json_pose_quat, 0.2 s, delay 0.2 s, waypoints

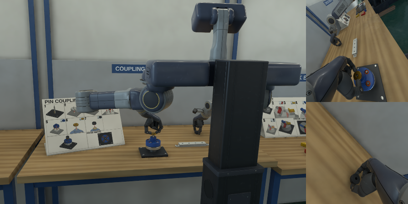R 708 -248 16, 2 1 -100, 99 16 2, 17, tips 15 23 124, 15 66 125, 7 44 70, -10 40 62, -21 39 56. L 448 123 103, -8 3 -100, -33 94 6, 14, tips 17 -26 107, 17 -66 108, 6 -45 63, -10 -43 56, -22 -41 51. Base. Camera -819 458 548, 95 -25 -20, -25 -97 3
{"right": {"position": [0.708, -0.248, 0.016], "rotation": [0.004, 0.647, 0.762, 0.007], "gripper": 0.017, "thumb": [0.015, 0.023, 0.124], "index": [0.015, 0.066, 0.125], "middle": [0.007, 0.044, 0.070], "ring": [-0.010, 0.040, 0.062], "little": [-0.021, 0.039, 0.056]}, "left": {"position": [0.448, 0.123, 0.103], "rotation": [0.038, 0.169, -0.985, -0.022], "gripper": 0.014, "thumb": [0.017, -0.026, 0.107], "index": [0.017, -0.066, 0.108], "middle": [0.006, -0.045, 0.063], "ring": [-0.010, -0.043, 0.056], "little": [-0.022, -0.041, 0.051]}, "base": [0.000, 0.000, 0.000]}

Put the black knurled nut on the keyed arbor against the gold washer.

{"right": {"position": [0.706, -0.245, 0.027], "rotation": [0.004, 0.647, 0.762, 0.008], "gripper": 0.002, "thumb": [0.016, 0.034, 0.122], "index": [0.017, 0.054, 0.122], "middle": [0.007, 0.044, 0.067], "ring": [-0.010, 0.040, 0.059], "little": [-0.021, 0.039, 0.054]}, "left": {"position": [0.447, 0.122, 0.099], "rotation": [0.034, 0.169, -0.985, -0.022], "gripper": 0.011, "thumb": [0.017, -0.027, 0.106], "index": [0.017, -0.064, 0.107], "middle": [0.006, -0.044, 0.063], "ring": [-0.011, -0.042, 0.056], "little": [-0.021, -0.041, 0.052]}, "base": [0.001, 0.000, 0.000]}
